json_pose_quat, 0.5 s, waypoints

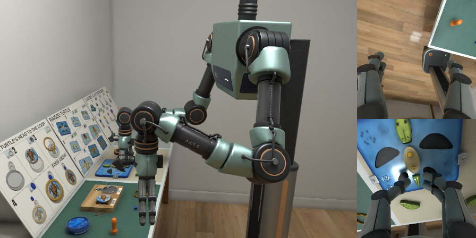R 476 -287 27, 0 0 -100, -38 -92 0, 24, tips 0 -21 145, 12 21 146, -12 20 146. L 409 344 187, 0 0 -100, 0 -100 0, 126, tips 0 75 145, 12 -74 147, -12 -74 147. Base. Camera 445 1086 615, -15 -96 -26, -99 14 4
{"right": {"position": [0.476, -0.287, 0.027], "rotation": [0.001, 0.981, -0.196, 0.001], "gripper": 0.024, "thumb": [0.000, -0.021, 0.145], "index": [0.012, 0.021, 0.146], "middle": [-0.012, 0.020, 0.146]}, "left": {"position": [0.409, 0.344, 0.187], "rotation": [0.001, 1.000, 0.000, -0.001], "gripper": 0.126, "thumb": [0.000, 0.075, 0.145], "index": [0.012, -0.074, 0.147], "middle": [-0.012, -0.074, 0.147]}, "base": [0.000, 0.000, 0.000]}

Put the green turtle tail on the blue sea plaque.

{"right": {"position": [0.475, -0.286, 0.034], "gripper": 0.032, "thumb": [0.000, -0.024, 0.145], "index": [0.012, 0.024, 0.147], "middle": [-0.012, 0.024, 0.147]}, "base": [0.000, 0.001, 0.001]}
